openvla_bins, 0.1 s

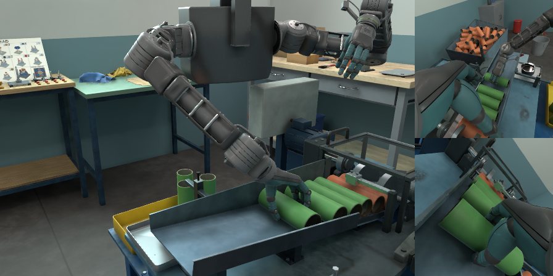R 209 188 936, 21 95 23, 84 -30 45, 58, tips 15 11 124, 21 83 125, 4 84 125, -12 84 121. L 396 -208 1061, -38 83 42, 21 -36 91, 96, tips 15 12 123, 21 -106 124, 4 -106 125, -13 -107 122. Base. Camera 739, -1 -94 -33

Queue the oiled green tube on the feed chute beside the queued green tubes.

127 117 126 130 130 125 225 128 124 128 128 132 128 128 132 128 128 132 128 128 128 128 128 128 128 255 128 128 128 128 128 128 128 128 128 128 128 128 128 128 128
